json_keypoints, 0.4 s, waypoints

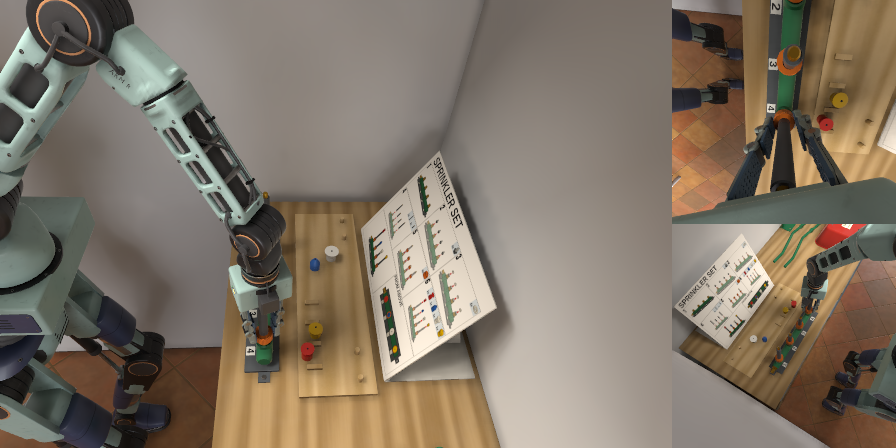R 459 -68 91, -1 0 -100, 94 35 -1, 34. Base. Camera 507 -563 912, 10 69 -72, 100 -6 8
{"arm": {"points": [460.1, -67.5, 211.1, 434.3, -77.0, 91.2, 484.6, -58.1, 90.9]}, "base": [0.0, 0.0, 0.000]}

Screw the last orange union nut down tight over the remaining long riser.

{"arm": {"points": [460.1, -67.8, 211.0, 450.8, -62.2, 91.1, 468.3, -72.9, 91.0]}, "base": [-0.1, -0.1, 0.000]}
